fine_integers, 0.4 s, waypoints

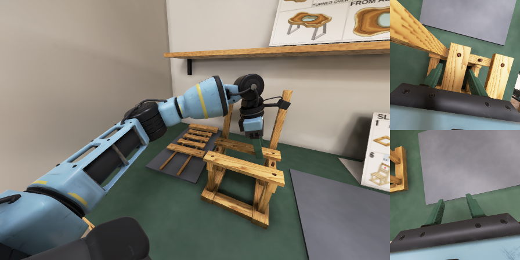R 456 -214 150, 55 16 -82, 27 -96 -1, 52. L 617 152 184, 11 -33 -94, -96 -29 -1, 59. Base. Head 43 26. Camera 202 63 434, 66 61 -44, 68 -73 0
45564,-21420,14996,-28878,-4011,-9019,5174,61735,15228,18420,23314,-17367,4273,5912,0,0,0,7514,4552

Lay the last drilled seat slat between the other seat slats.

45562,-21415,14990,-28877,-4013,-9018,5174,61493,15353,20147,23330,-17369,4206,5914,1,-24,0,7495,4548
